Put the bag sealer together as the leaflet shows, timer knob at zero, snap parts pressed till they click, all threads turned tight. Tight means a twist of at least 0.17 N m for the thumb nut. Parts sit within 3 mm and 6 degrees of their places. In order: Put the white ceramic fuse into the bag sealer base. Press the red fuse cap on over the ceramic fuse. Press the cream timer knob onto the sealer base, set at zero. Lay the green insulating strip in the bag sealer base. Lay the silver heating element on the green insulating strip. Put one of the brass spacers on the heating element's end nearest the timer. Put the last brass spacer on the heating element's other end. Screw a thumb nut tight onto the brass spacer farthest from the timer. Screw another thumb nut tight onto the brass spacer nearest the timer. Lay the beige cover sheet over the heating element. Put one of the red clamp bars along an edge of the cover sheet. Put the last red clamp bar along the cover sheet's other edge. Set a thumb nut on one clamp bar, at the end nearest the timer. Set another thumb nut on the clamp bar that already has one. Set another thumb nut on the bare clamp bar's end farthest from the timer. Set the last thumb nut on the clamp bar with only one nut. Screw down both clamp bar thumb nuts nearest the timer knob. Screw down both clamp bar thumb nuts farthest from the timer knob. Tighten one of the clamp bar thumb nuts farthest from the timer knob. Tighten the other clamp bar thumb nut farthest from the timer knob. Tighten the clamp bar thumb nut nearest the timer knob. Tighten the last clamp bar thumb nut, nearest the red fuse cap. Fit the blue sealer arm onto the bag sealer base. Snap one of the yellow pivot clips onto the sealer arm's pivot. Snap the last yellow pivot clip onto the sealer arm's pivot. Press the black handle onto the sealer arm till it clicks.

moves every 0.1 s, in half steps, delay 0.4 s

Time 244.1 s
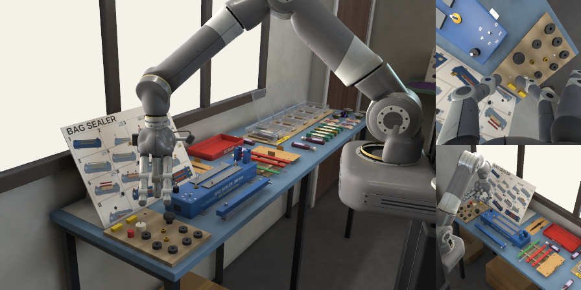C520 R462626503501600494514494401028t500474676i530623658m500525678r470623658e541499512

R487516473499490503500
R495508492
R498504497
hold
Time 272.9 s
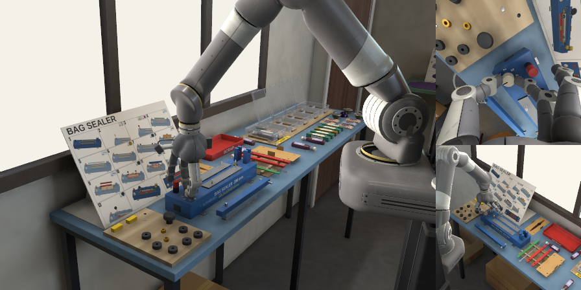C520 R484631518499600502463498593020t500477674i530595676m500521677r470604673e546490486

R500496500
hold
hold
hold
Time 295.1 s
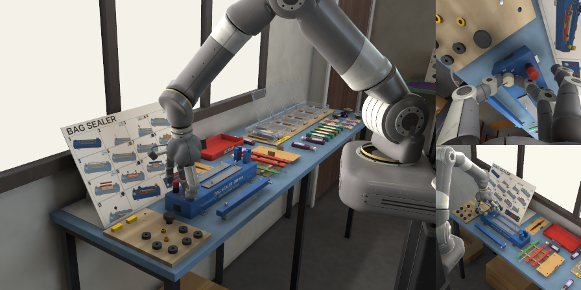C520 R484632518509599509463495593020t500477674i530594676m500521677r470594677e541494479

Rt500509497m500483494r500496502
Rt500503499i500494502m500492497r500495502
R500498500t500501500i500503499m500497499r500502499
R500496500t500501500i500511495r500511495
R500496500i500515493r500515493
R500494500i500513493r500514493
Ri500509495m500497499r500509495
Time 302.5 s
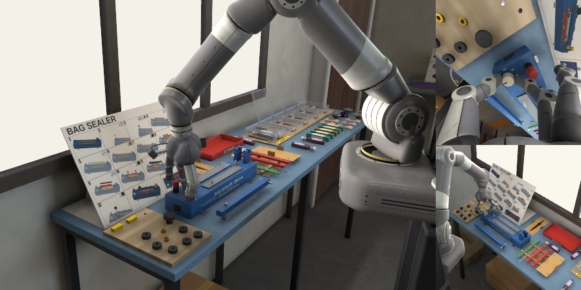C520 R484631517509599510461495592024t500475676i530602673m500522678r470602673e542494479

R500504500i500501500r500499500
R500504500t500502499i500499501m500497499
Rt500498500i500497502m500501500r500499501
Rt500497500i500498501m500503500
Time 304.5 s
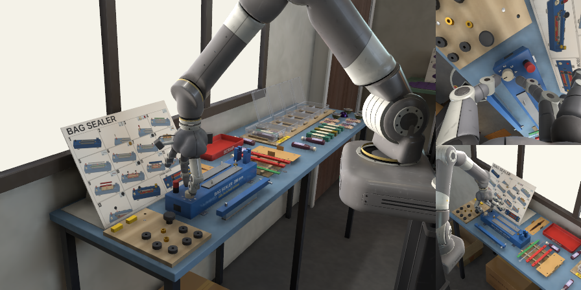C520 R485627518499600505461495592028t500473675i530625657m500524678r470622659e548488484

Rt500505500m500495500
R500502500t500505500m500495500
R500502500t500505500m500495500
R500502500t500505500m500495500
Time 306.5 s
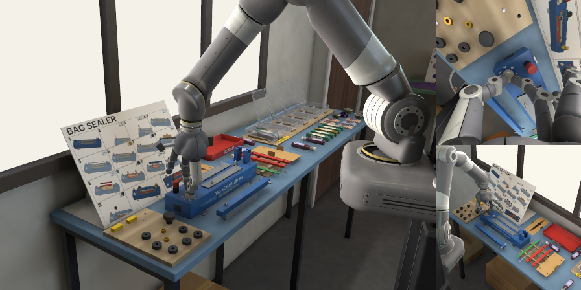C520 R485629518498600505461495592005t500488675i530609668m500516678r470610669e547488484

R501502502
R501496502i500498501m500455472r500497501
Rt500518490i500506496m500466481r500505497
R500494500t500499498i500519488m500490494r500515491
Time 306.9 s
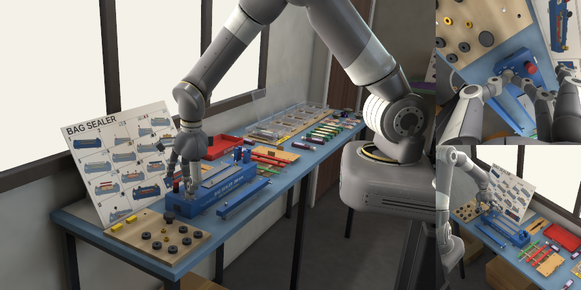C520 R485629518498600504461495592005t500488675i530600674m500516678r470605672e547488484

Rt500486501i500522486m500508499r500516489
R500496500t500483501i500519487m500512500r500513490
Ri500511491r500509492
R500504500t500493501m500507501r500511491
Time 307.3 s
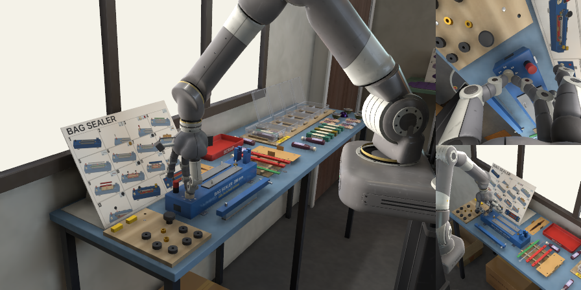C520 R485629518498600505461495592005t500487675i530604672m500515678r470609669e548488484

R500510500t500498500
R500514500i500505496r500504496
R498514501i500503497
R501512502i500504496
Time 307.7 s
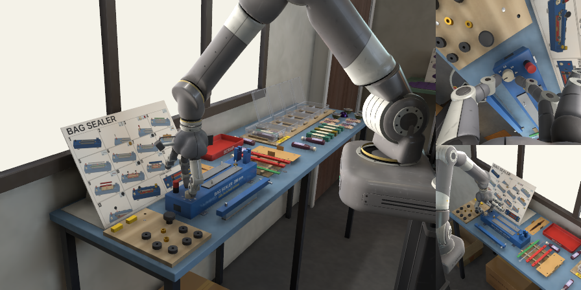C520 R485628518498600505461495592030t500473676i530622659m500526678r470619662e548488484

Ri500501499
R500502500i500501499
hold
hold
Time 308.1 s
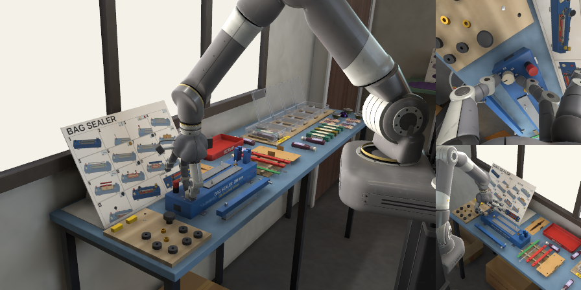C520 R485631518498600505461495592031t500472676i530623658m500526678r470625657e546489484

Rt500504500m500496500
Rt500502499i500499501m500496499r500499501
Rt500503499i500494505m500495498r500494505
Rt500501500i500501500m500499500r500500501
Rt500502500i500498502m500496500r500497502
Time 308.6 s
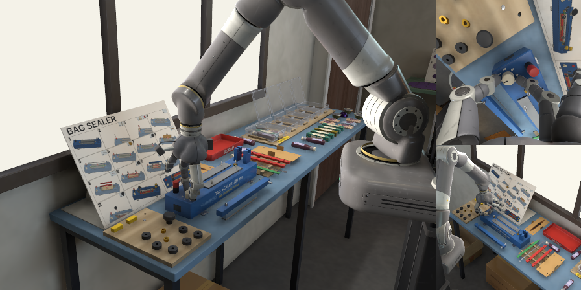C520 R485631518498600505461495592031t500472676i530625657m500526678r470625657e546490485

Ri500495504r500495504
Rt500503500i500492506m500496499r500494505
Ri500493505r500495504
Rt500503499i500494504m500496498r500494505
Rt500503499i500495503r500494504
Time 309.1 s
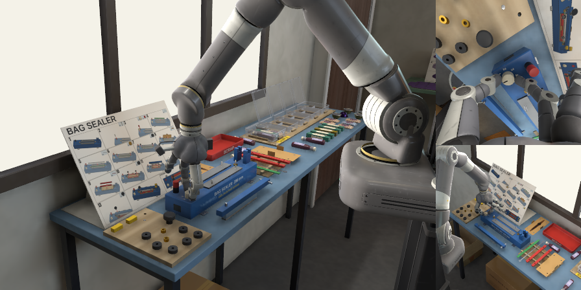C520 R485631518498600505461495592025t500474676i530622659m500523678r470621660e546490485

hold
Ri500498502
hold
hold
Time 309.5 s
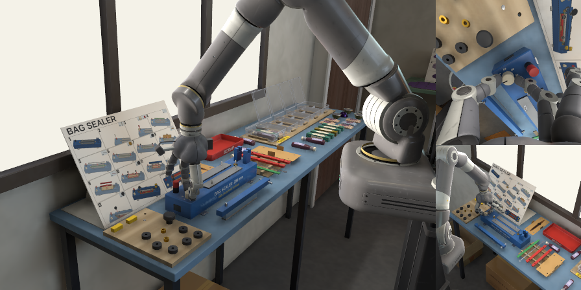C520 R485631518498600505461495592024t500475676i530614665m500522678r470615664e546490485

R500498500
R500496500
R500494500
hold
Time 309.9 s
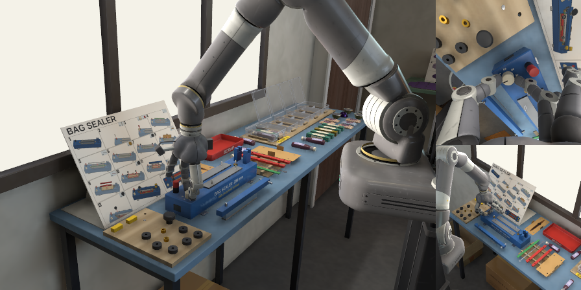C520 R485631518498600505461495592024t500475676i530611668m500523678r470611667e546490485

R500496500
Rm500497500
hold
hold
hold
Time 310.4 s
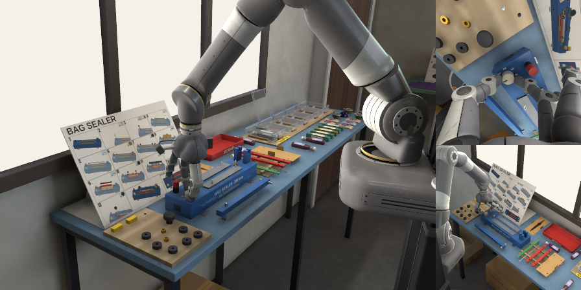C520 R485631518498600505461495592023t500475676i530611668m500522677r470611667e546489484

Rt500501500m500499500
Rt500499500m500501500
Rt500497500m500503500
Rt500497500
hold
Ri500503498m500502500r500503498
Rt500499500i500508494m500502500r500508494
R500502500i500511492r500510493
R500504500i500510492m500502500r500509493
R500506500r500506495
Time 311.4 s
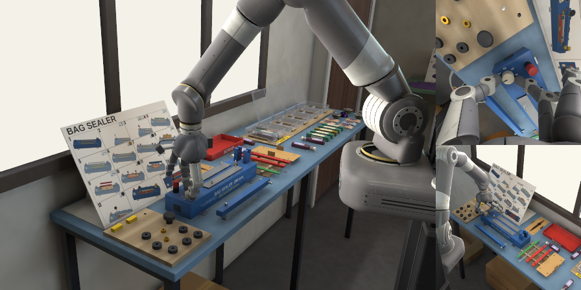C520 R485630518498600505461495592027t500473676i530611668m500523678r470611667e546489484

R501506502i500502498r500504497
R501504502i500504496r500503498
R500502500
R500502500
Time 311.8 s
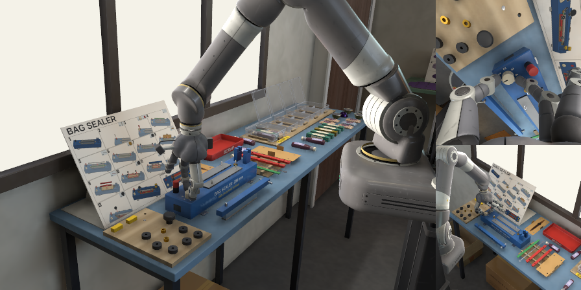C520 R485631518498600505461495592030t500472676i530622660m500525678r470620661e546489484

Rt500504500i500504497m500496500
hold
hold
Rt500501500i500501499m500499500
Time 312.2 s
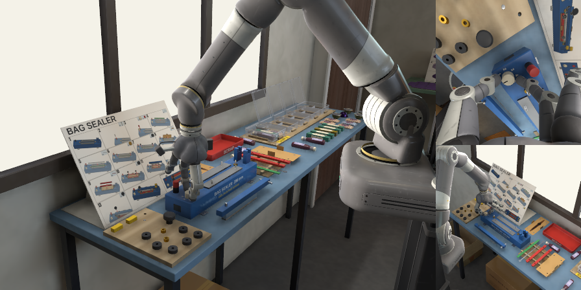C520 R485632518498600505461495592030t500473675i530621660m500526678r470625657e546490485

Rt500502499i500496504m500495498r500497503
Ri500493506r500494505
Rt500503499i500493506m500494498r500492506
Ri500493505m500495499r500493505
Ri500494505r500492506
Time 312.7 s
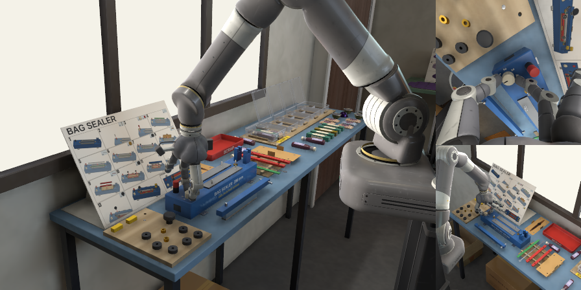C520 R485632518498600504461495592026t500475676i530624657m500524678r470625657e546490485

Ri500494504r500492505
Ri500495504r500492505
Ri500498501r500494504
Ri500498501
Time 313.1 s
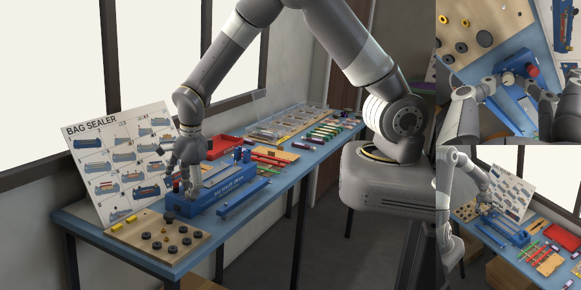C520 R485632518498600504461495592024t500475675i530617664m500523677r470616664e546490485

Ri500502499
hold
hold
R500500500
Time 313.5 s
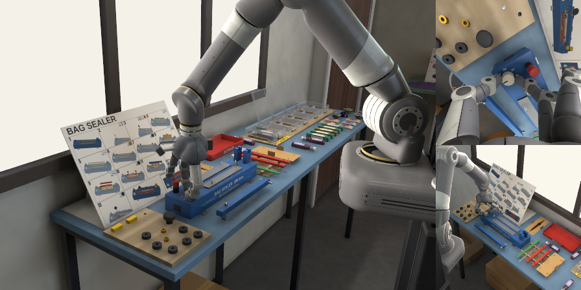C520 R485632518498600505461495592024t500475675i530612667m500523677r470608669e546490485

R500498500
hold
R500498500
hold
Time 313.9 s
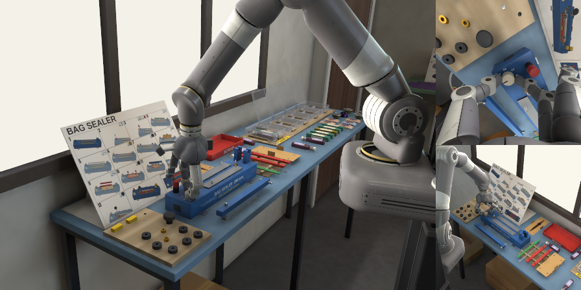C520 R485632518498600505461495592024t500475675i530611668m500523677r470606671e546490485

hold
R500498500
hold
R500496500
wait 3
R500500500t500502500i500501499m500498500
R500502500t500499500i500501500m500501500
Rt500498500i500501500m500502500
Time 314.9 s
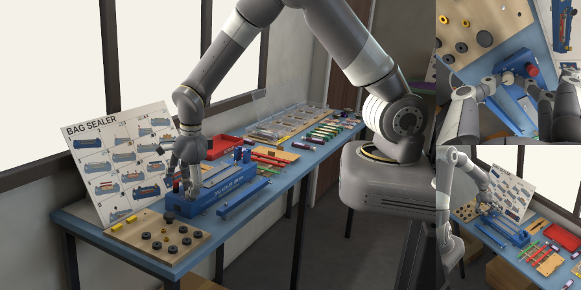C520 R485631518498600505461495592025t500475676i530611668m500523678r470606671e546490485

R500502500t500504499i500514489m500493498r500518487
Rt500516495i500510492m500475491r500513491
Rt500527489i500503497m500461481r500502498
Rt500530486i500494504m500457476r500494504
Rt500528487i500492506m500459478r500492506
Rt500525489i500492506m500462481r500492505
R501498502t500524490i500492505m500463482r500492505
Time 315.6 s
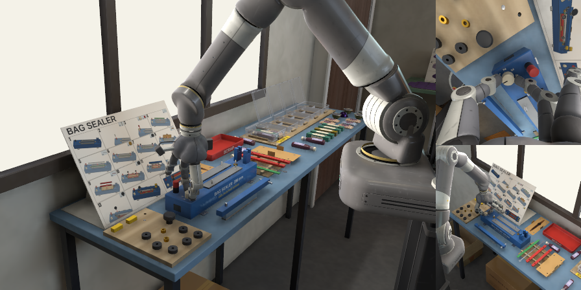C520 R485632518498600505461495592023t500476675i530620662m500521677r470618663e546490485

R501496502t500523490i500492505m500464482r500492505
Ri500492505m500465483r500492505
R500496500t500522491i500492505m500466484r500493504
Ri500493504m500467484r500496502
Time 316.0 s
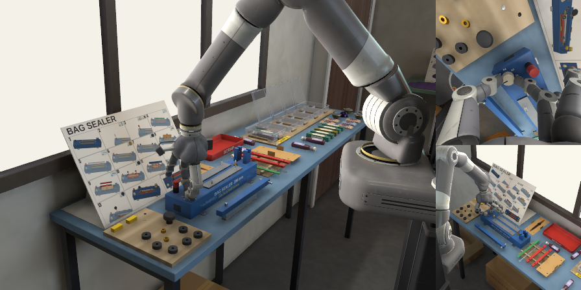C520 R485632518498600505461495592021t500477675i530612667m500521677r470610668e546490485

hold
Rt500521491m500468485r500498500
Rt500513495m500482492r500499500
Rt500499500i500501500m500495498
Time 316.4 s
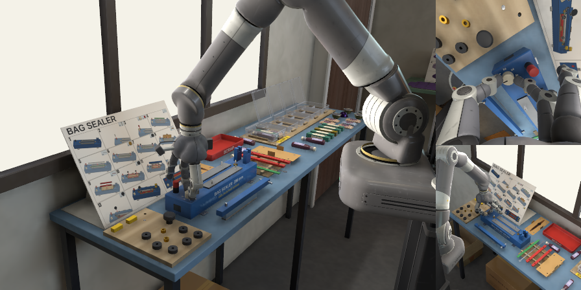C520 R485631518498600505461495592020t500477675i530601674m500520677r470599675e546490484

Rt500491503m500504500r500502500
Rt500490503m500505500
Rt500489504m500507501
R503510498r500499500
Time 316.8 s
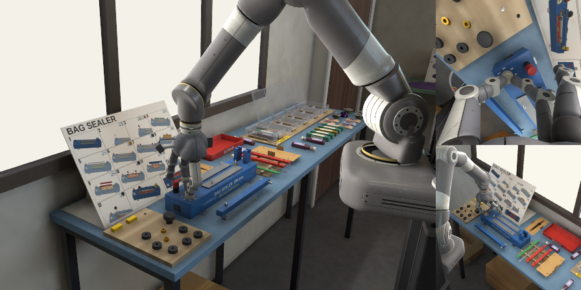C520 R484630518498600505461495592006t500485671i530599675m500515676r470597675e547489485

Rt500489504
Rt500487504
Rt500485505
R503512498496500498500t500484505
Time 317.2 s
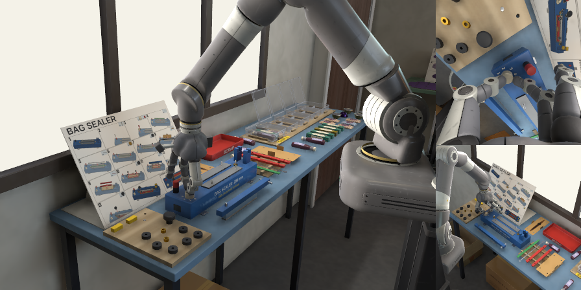C520 R484630518498600505461495592013t500483671i530600675m500520676r470599675e547489485

R500510500493500497500t500488503
R499506503t500501500
R500506500t500505499
Rt500506499
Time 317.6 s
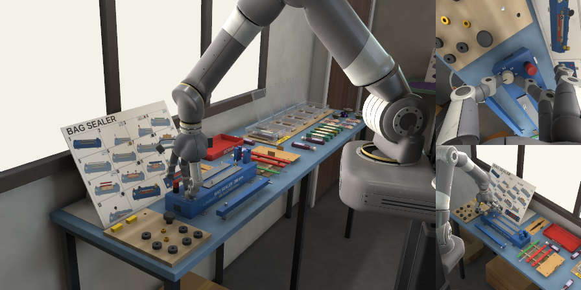C520 R485631518499600503461496592027t500471675i530600675m500522676r470598675e546490485

Rt500505499
Rt500504500i500525482m500504502r500527482
Rt500504501
Rt500504499i500519486m500495499r500519486
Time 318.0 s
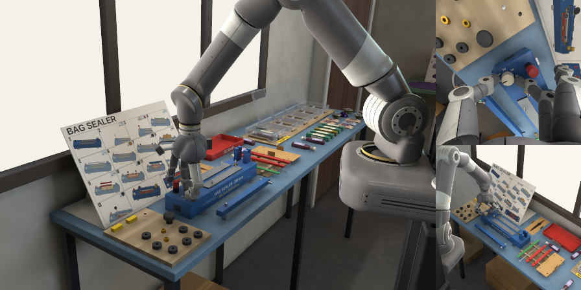C520 R485632518499600501461498592028t500471676i530600675m500522676r470598675e545490487

Rt500515494i500502498m500475490r500500499
Rt500525488i500495504m500461480r500493506
Rt500527487i500491507m500460478r500492506
Rt500528487i500493505m500459478r500492506
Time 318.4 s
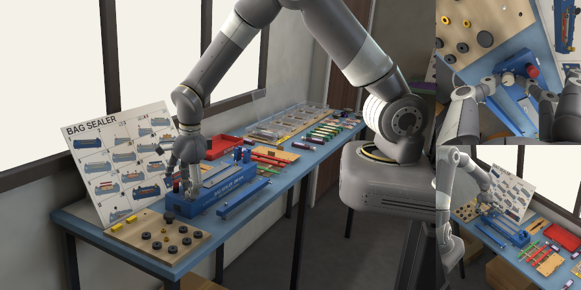C520 R485632518499600501461499592027t500474676i530623659m500524678r470622659e545490487

Ri500496503r500492506
Ri500499501r500492505
Rr500492505
Rr500493504
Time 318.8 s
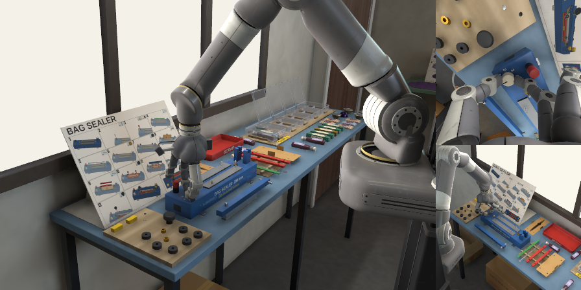C520 R485632518499600501461499592021t500477674i530612667m500521676r470615665e545490487

Ri500499500r500492504
hold
Ri500499501r500494503
Ri500495503r500495502
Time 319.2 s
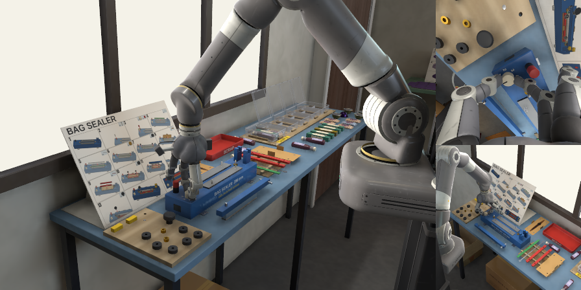C520 R485632518499600501461498592021t500477674i530609670m500520676r470605672e545490487

hold
R501498502i500498501
R501496502i500498501
hold
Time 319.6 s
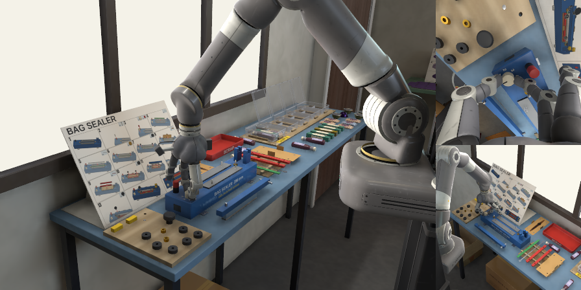C520 R485632518499600502461498592021t500477674i530608670m500520676r470598675e545490487

R501494502
Ri500498501
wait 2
R501496502t500515495m500478492
Rt500499500i500501500m500499500
R501486502t500499500m500501500
R500476500t500498500m500502500
R500470500t500497499m500503499
R500474500t500496500i500507495m500505500r500510495
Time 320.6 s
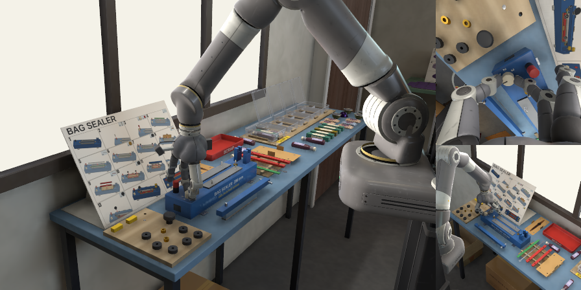C520 R485632518499600502461498592022t500476675i530601674m500521677r470595676e545490487

R500486500i500509494m500505501r500517491
Rt500497501i500516488m500504501r500517490
Ri500515488m500503501r500516489
Rt500498501i500512490r500513490
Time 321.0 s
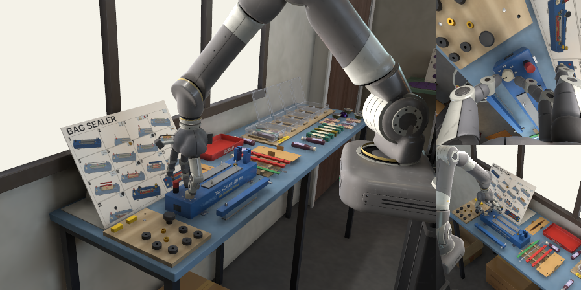C520 R485627518499600502461498592027t500473675i530602674m500523676r470595676e548488486

Ri500507494r500510493
Ri500504497r500506495
Rr500503498
hold
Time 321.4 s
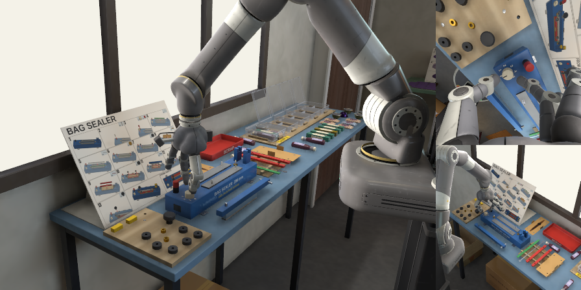C520 R485626518499600502461498592035t500470675i530619662m500528678r470615664e549487486

Rr500504496
Rr500503497
hold
Rr500503497
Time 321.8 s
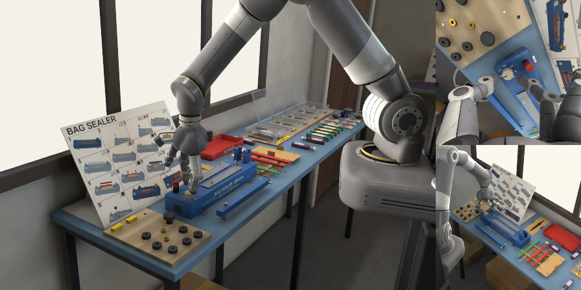C520 R485626518499600502461498592036t500469676i530625657m500528678r470622659e548487486

Rt500496501m500504501
Rt500482506m500518505
Rt500460506m500539505
Rt500446500m500547501
Rm500544495
hold
Rt500485494
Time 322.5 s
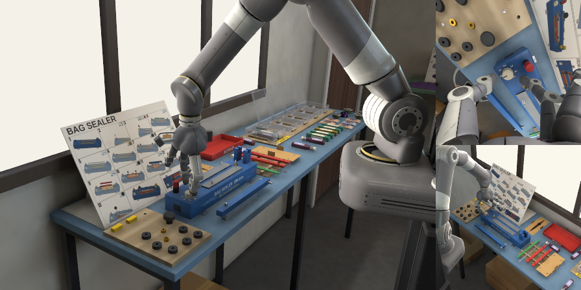C520 R485626518499600502461498592056t500460679i530625657m500539681r470622659e548487486

Rt500492497
Rt500495498
R505500504500502500500t500507499m500492500r500503497
R515500512500506500500t500512500m500488500
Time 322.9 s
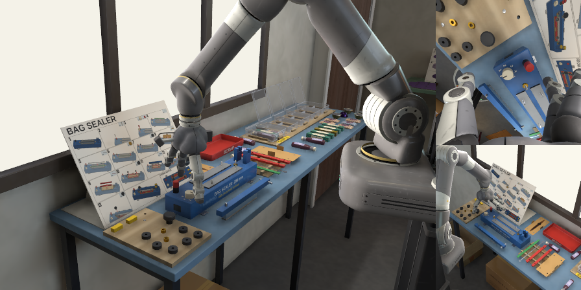C520 R485626518499600502461498592152t500412678i530625657m500589678r470622659e548487486

R524498523500510500500m500489500
R531498530501512502500t500509499m500489499r500503497
R532500532503512501500t500508499m500489499
R534500531502512499500t500507500m500489500
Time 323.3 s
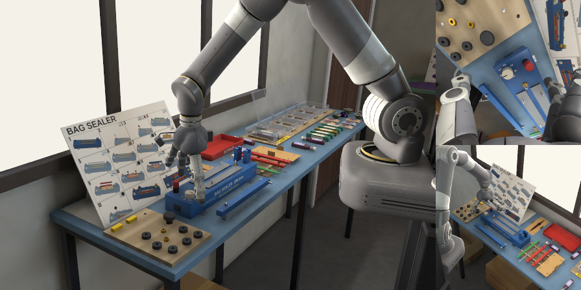C520 R485626519499600502462498592149t500412677i530625657m500585679r470622660e549487486

R534498531500512500500t500506499m500488500
R535500532501514502500t500507500m500487501
R536500534503514501500t500508500m500488500
R533500534502512499500t500509500m500488500
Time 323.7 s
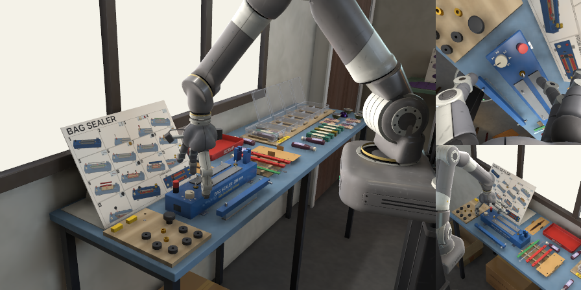C520 R492626525499600503470497595123t500424676i530624657m500570678r470621660e551485488

R532500532502512499500t500509500m500488498
R534500531503514501500t500509500m500488493
R535498532503514501500t500509500m500488487
R535498532502512499500t500510500m500488485
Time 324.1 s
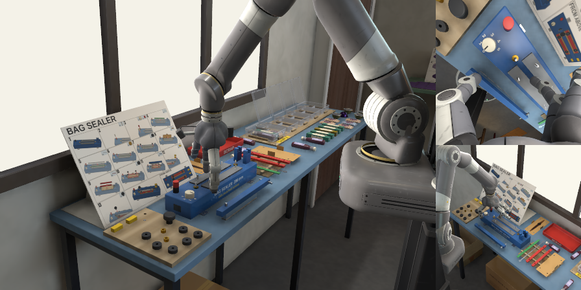C520 R500626533499600504480496598101t500431676i530624657m500555678r470621661e554483490

R532500532502512499500t500510500m500489489
R533500534502514499500t500510498m500490494
R533498534502514499500t500511491m500491498
R535500532503512501500t500512487m500488500
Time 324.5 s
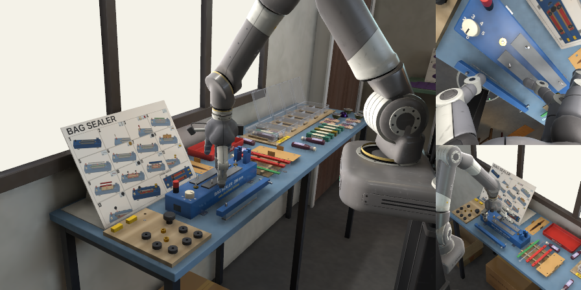C520 R508625541499600505491495599071t500443676i530624657m500537666r470621661e556482493

R535500532503512501500t500512484m500495500
R534500531502514499500t500511489m500495500
R532500532502514499500t500509494m500496500
R535500532502512499500t500507498
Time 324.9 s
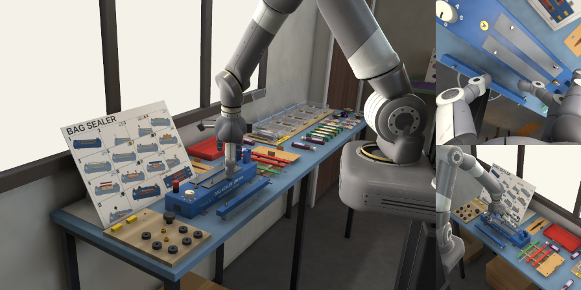C520 R514625547500600506500494600048t500455672i530624657m500526660r470621661e557481495

R535498532502512499500t500505500m500498500
R532500532502514499500t500506501
R532500532503514501500t500506501
R535500532503512501500t500505500
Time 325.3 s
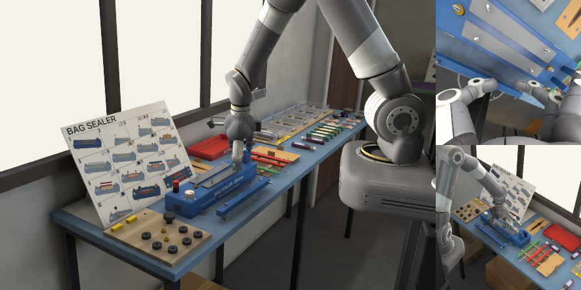C520 R522625554501600508511492599028t500468657i530624657m500519660r470621661e559481497

R535498532502512499500t500505500
R533500534502514499500t500501499m500497499
R532500532502514499500t500505497i500495504m500491495r500501499
R535500532502512499500t500501499i500499500m500498499r500504497
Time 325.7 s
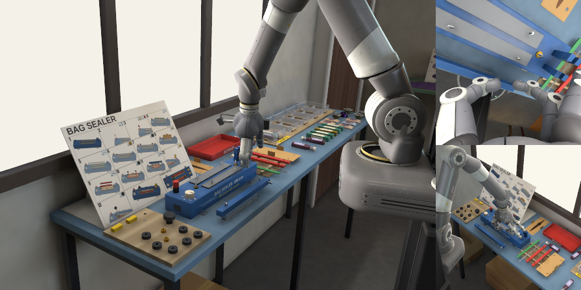C520 R529625561501600509520491597020t500475658i530624657m500518660r470621661e560480500

R535500532502512499500t500502500i500501499m500503501r500505496
R535500532502514499500
R532500532502514499500t500501501r500502498
R532498532502512499500
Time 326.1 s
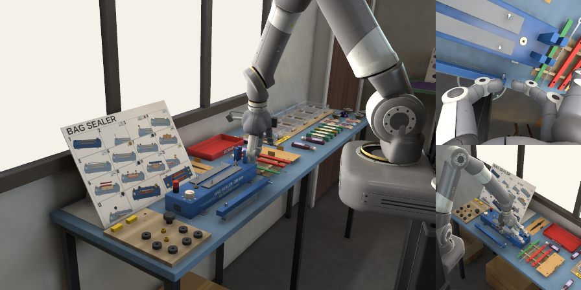C520 R538625570503599510531490594010t500479656i530621659m500513657r470620661e561481504

R532498532502512499500
R535500532502514499500
R535500532502514499500r500503497
R533500534503512498500
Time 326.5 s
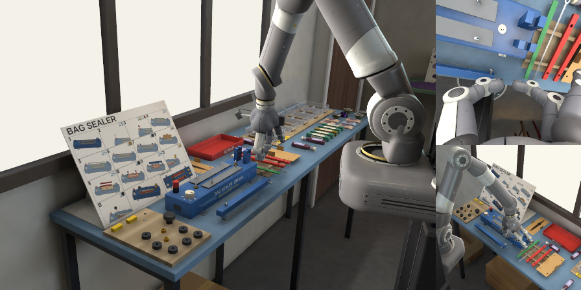C520 R545625576505599510540489591015t500480657i530625657m500518660r470623658e561481507

R531506530503512498500
R528516525502510499500
R519524519500508500500
R512528511
